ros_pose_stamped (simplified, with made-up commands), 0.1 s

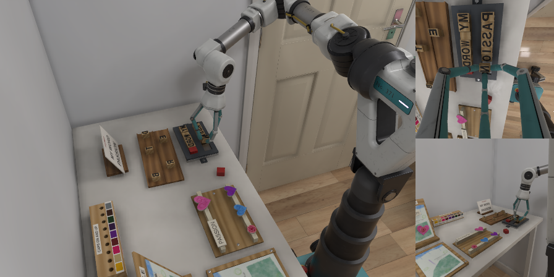R 372 -422 57, 16 0 -99, -88 45 -14, 22, tips 0 -21 200, 17 11 200, -9 6 200. Base. Camera 655 490 892, -23 -72 -66, -95 30 0
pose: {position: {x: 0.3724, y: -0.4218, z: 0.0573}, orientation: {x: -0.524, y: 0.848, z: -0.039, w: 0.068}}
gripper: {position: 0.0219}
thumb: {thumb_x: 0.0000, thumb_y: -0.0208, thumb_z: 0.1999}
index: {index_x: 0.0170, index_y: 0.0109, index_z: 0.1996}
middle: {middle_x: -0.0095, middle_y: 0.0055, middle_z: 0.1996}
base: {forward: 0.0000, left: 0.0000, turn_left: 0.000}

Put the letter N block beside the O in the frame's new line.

pose: {position: {x: 0.3725, y: -0.4222, z: 0.0440}, orientation: {x: -0.529, y: 0.845, z: -0.040, w: 0.069}}
gripper: {position: 0.0073}
thumb: {thumb_x: 0.0000, thumb_y: -0.0141, thumb_z: 0.1986}
index: {index_x: 0.0092, index_y: 0.0011, index_z: 0.1963}
middle: {middle_x: -0.0097, middle_y: 0.0050, middle_z: 0.1992}
base: {forward: 0.0001, left: 0.0000, turn_left: 0.000}
